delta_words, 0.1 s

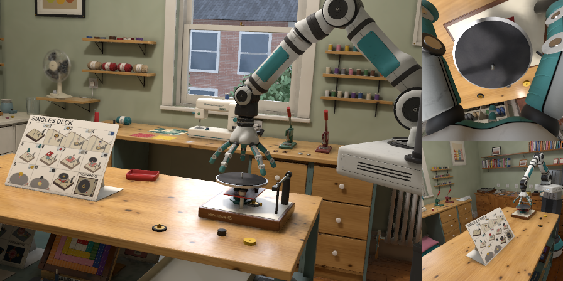R 128 375 1594, 0 100 0, -7 0 -100, 158, tips 0 -113 130, 108 -35 132, 67 92 132, -67 92 132, -108 -35 132. Base. Camera 538, 1 17 98, 100 -5 0

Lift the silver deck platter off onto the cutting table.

R down 31 tipaway 0t500505504i495501502m497496503r503496503l505501502 B500500500
